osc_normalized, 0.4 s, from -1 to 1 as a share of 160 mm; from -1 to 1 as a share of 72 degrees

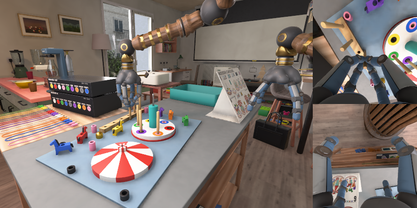R 408 11 130, 0 0 -100, 0 100 0, 195, tips 0 -110 179, 109 0 179, 0 109 179, -109 0 179. L 586 667 105, 0 0 -100, -23 -97 0, 6, tips 0 13 179, 12 0 179, -1 -13 179, -14 0 179. Base. Camera -259 548 346, 96 -3 -28, -3 -100 0

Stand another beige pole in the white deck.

[0.000, 0.000, 0.000, 0.000, 0.000, 0.000, -1.00, 0.000, 0.000, 0.000, 0.000, 0.000, 0.000, 0.000, 0.000, 0.000, 0.000, 0.000, 0.000, 0.000, 0.002, 0.091, 0.000, 0.000, 0.000, 1.00, 0.000, -0.041, -0.035, -0.057, 0.000, -0.052, 0.003, 0.058, -0.049, 0.058, 0.001, -0.053, 0.000, 0.000, 0.000]
